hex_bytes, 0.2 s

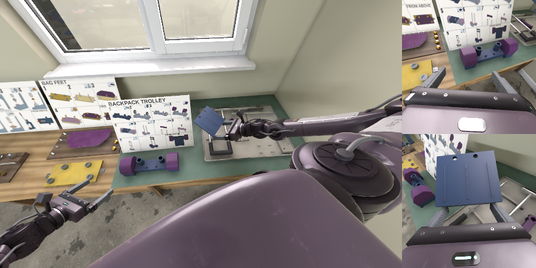R 100 564 433, -73 56 40, 51 4 86, 99. L -418 567 142, 25 57 79, 95 0 -31, 110. Base. Head -30 54. Camera 709, 0 81 59, 100 0 0

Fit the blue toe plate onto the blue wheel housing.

92E5CE8FC7538B49573037FD7FC7FF800800800000800800800800800
